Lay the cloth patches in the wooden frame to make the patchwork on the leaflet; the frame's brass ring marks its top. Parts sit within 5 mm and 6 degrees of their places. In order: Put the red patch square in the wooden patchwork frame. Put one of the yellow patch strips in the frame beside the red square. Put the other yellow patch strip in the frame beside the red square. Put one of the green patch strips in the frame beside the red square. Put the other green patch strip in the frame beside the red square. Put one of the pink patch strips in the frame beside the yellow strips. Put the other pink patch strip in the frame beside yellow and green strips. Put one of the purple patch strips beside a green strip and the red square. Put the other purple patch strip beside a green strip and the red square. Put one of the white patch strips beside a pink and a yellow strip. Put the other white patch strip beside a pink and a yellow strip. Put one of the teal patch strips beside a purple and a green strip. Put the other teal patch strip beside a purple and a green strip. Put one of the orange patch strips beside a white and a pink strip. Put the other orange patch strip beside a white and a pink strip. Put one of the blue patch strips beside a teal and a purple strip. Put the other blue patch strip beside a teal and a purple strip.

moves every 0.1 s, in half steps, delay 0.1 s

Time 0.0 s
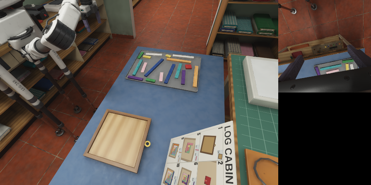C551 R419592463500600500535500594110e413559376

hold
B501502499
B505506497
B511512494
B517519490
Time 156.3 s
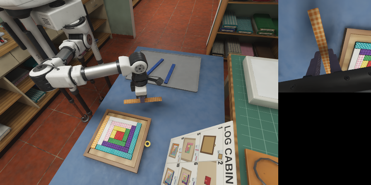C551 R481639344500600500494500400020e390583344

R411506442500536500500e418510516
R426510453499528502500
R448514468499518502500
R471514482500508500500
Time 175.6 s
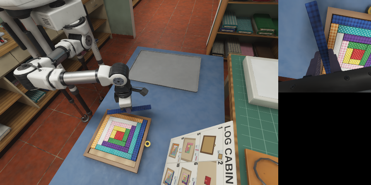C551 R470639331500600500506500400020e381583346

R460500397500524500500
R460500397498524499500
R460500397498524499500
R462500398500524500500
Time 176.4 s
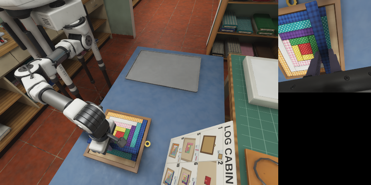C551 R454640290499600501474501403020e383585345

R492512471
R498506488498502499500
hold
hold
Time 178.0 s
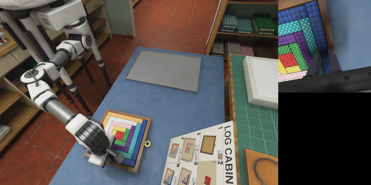C551 R453652286499600500472500404020e383590345

R500500500500500500510
R500500500500500500504
hold
hold
hold
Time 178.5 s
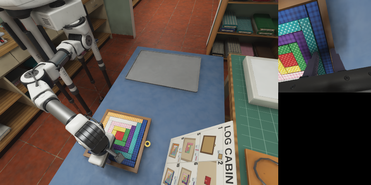C551 R452652286499600500472500404030e383590345

hold
hold
hold
R500484500500500500540
R499464502500500500540
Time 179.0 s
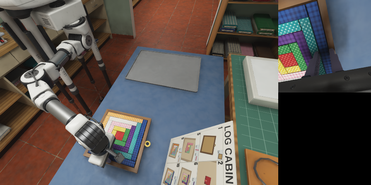C551 R452651286499600500472500404024e383590345

R491436505500500500540
R479418509502500501540
R464408513500500500540
R449412518500500500540
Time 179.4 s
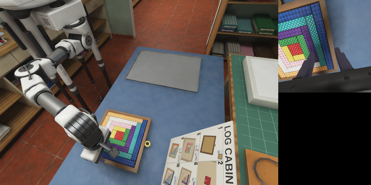C551 R448635287499600500472500404064e379582346

R439420523500500500540
R438434524502500501531e450474523
R448454522
R463472515
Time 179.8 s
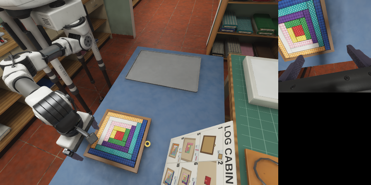C551 R435620292499600500471500404109e369576351

R482488508
hold
R500500500
hold
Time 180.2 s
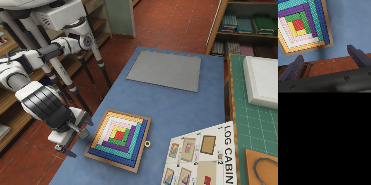C551 R434619293499600501471500404109e367575352

hold
hold
hold
hold
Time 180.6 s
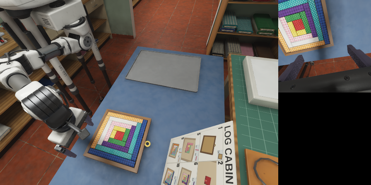C551 R434619293499600501471500404109e367575352

hold
hold
hold
hold
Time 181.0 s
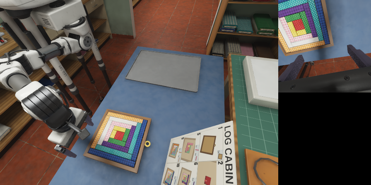C551 R434619293499600501471500404109e367575352

done
